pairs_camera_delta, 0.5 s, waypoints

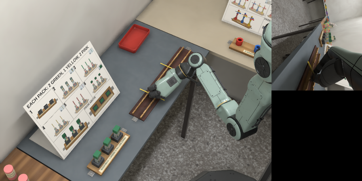R 79 16 1808, -58 24 78, -56 58 -60, 0, tips 19 45 149, 22 63 151, 8 52 83, -13 49 73. Base. Camera 1449, 1 -62 -78

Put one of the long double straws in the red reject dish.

position x=+1 y=-15 z=-16 rotation rx=-3.1 ry=-1.6 rz=+1.3 thumb thumb_x=+1 thumb_y=+5 thumb_z=-1 index index_x=+1 index_y=-1 index_z=-1 middle middle_x=+0 middle_y=+0 middle_z=+0 ring ring_x=+0 ring_y=+0 ring_z=+0 | base forward=+0 left=+0 turn_left=+0.0
